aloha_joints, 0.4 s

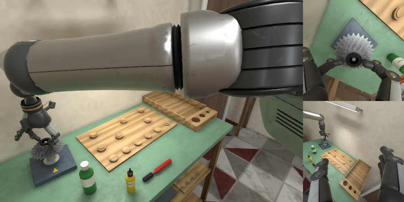R joints 41 52 -4 133 -66 2 165, 512 -111 537, 51 81 -28, 85 -43 31, 126, tips 0 -75 145, 23 74 147, 0 74 147, -23 74 147. L joints 70 65 -78 44 -79 -1 128, 483 670 130, 0 0 -100, -51 -86 0, 40, tips 0 30 129, 23 -103 129, 0 -28 131, -23 -102 129. Torso joints 854. Base. Camera -116 427 603, 84 -24 -49, -27 -96 2
[1.216, 1.141, -1.360, 0.772, -1.382, -0.020, 2.225, 0.32, 0.000, 0.030, 0.129, 0.023, -0.103, 0.129, 0.000, -0.028, 0.131, -0.023, -0.102, 0.129, 0.721, 0.903, -0.076, 2.323, -1.155, 0.030, 2.881, 1.00, 0.000, -0.075, 0.145, 0.023, 0.074, 0.147, 0.000, 0.074, 0.147, -0.023, 0.074, 0.147, 0.854, 0.000, 0.000, 0.000]

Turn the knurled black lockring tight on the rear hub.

[1.221, 1.132, -1.367, 0.756, -1.382, -0.017, 2.199, 0.24, 0.000, 0.025, 0.129, 0.023, -0.102, 0.129, 0.000, -0.023, 0.131, -0.023, -0.102, 0.129, 0.722, 0.903, -0.076, 2.323, -1.155, 0.030, 2.881, 1.00, 0.000, -0.075, 0.145, 0.023, 0.074, 0.147, 0.000, 0.074, 0.147, -0.023, 0.074, 0.147, 0.854, 0.000, 0.000, 0.000]
